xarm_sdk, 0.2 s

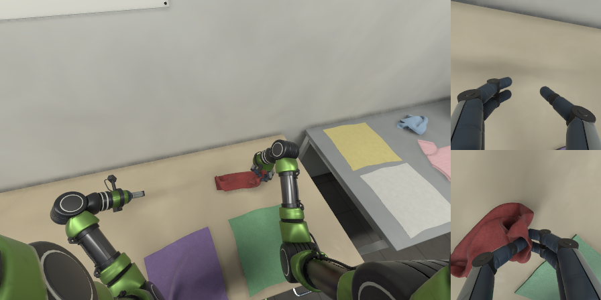R 541 -167 853, -3 -8 -100, -47 -88 8, 0, tips 0 -6 141, 12 10 144, -12 9 145. L 419 371 900, 46 0 -89, 23 -97 12, 45, tips 0 32 146, 12 -31 147, -12 -31 146. Base. Head 0 52. Camera 108 0 1599, 62 0 -78, 0 -100 0
right.set_servo_cartesian([541.0, -166.9, 853.2, 175.2, -0.6, -28.4])
right.set_gripper_position(0)
right.move_thumb(0.0, -5.9, 140.6)
right.move_index(11.5, 9.5, 144.5)
right.move_middle(-11.5, 9.4, 144.6)
left.set_servo_cartesian([419.1, 370.8, 900.0, 172.4, -26.2, 16.5])
left.set_gripper_position(306)
left.move_thumb(0.0, 31.8, 145.7)
left.move_index(11.5, -30.7, 147.0)
left.move_middle(-11.5, -30.7, 146.5)
base.move(0.0, 0.0, 0.0)
head.move(0.0, 51.6)

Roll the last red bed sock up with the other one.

right.set_servo_cartesian([547.4, -152.7, 861.7, 165.9, -0.1, -21.3])
right.move_thumb(0.0, 12.5, 129.8)
right.move_index(11.5, -8.4, 135.5)
right.move_middle(-11.5, -8.7, 135.6)
left.set_gripper_position(304)
left.move_thumb(0.0, 31.4, 145.7)
left.move_index(11.5, -30.0, 146.9)
left.move_middle(-11.5, -30.3, 146.4)
base.move(0.0, 0.1, 0.0)
head.move(0.2, 51.6)
